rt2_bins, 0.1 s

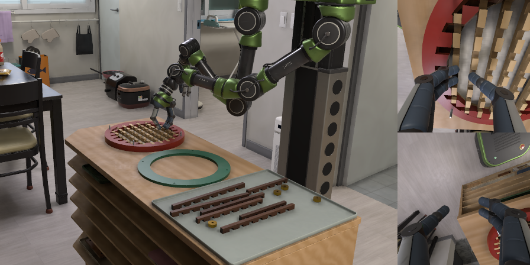R 219 -521 968, 0 0 -100, 27 96 0, 54, tips 0 -36 145, 12 35 147, -12 35 147. L 449 -342 881, 0 0 -100, 100 -2 0, 17, tips 0 17 145, 12 -17 147, -12 -17 147. Base. Camera 1505 1356 1527, -56 -76 -32, -81 59 3

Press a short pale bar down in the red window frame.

0 128 128 128 128 128 128 147 128 128 128 128 128 128 128 128 128 131 128 132 129 127 128 218 128 128 128 128 128 128 128 128 128 128 128 128
